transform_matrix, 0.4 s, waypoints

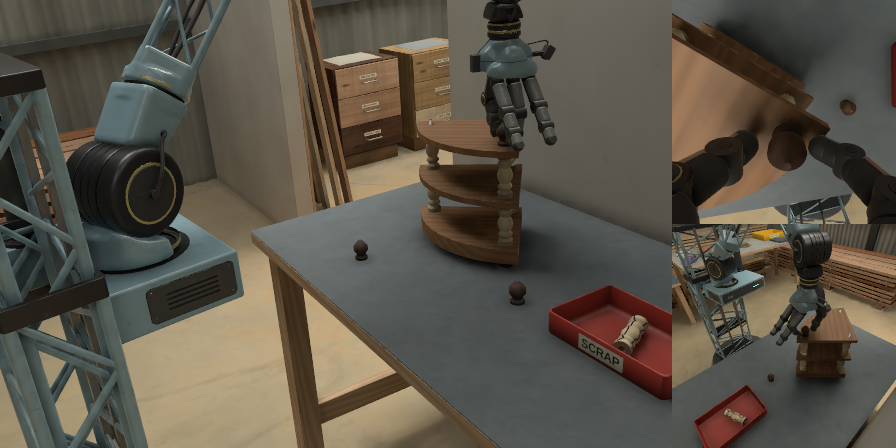R 769 -104 290, 0 0 -100, -38 -92 0, 42, tips 0 -34 176, 30 124 158, 0 31 178, -30 122 160. Base. Camera -215 -1014 684, 49 78 -39, 82 -57 -10
matrix: 0.924 -0.383 -0.001 0.769 -0.383 -0.924 0.004 -0.104 -0.002 -0.004 -1.000 0.290; gripper: 0.042; thumb: 0.000 -0.034 0.176; index: 0.030 0.124 0.158; middle: 0.000 0.031 0.178; ring: -0.030 0.122 0.160
base: 0.000 0.000 0.000

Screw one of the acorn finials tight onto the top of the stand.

matrix: 0.923 0.385 -0.003 0.768 0.385 -0.923 0.004 -0.106 -0.001 -0.005 -1.000 0.291; middle: 0.000 0.032 0.178; ring: -0.030 0.125 0.156
